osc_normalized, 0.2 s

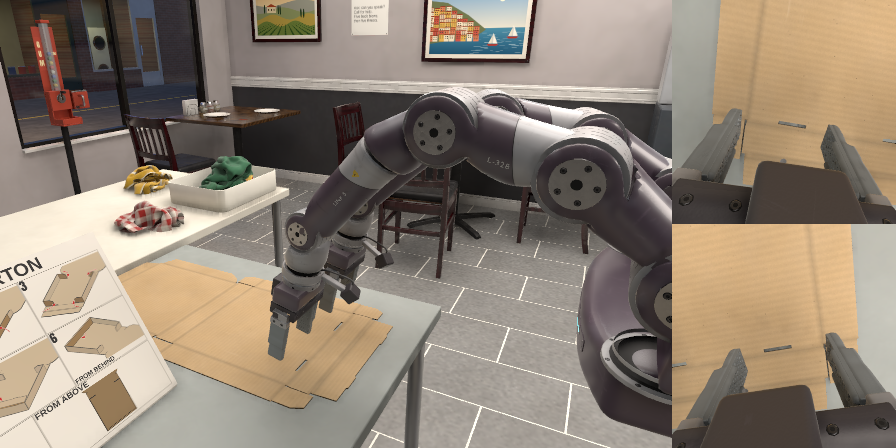R 597 -7 848, 21 0 -98, 1 -100 0, 79. L 595 167 849, 21 0 -98, 1 -100 0, 80. Base. Camera 172 768 1344, 45 -82 -36, -88 -48 -1

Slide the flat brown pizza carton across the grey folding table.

[0.153, 0.004, -0.125, -0.008, -0.129, -0.001, -0.68, 0.158, -0.006, -0.124, 0.007, -0.128, 0.001, -0.70, 0.000, 0.000, 0.000]
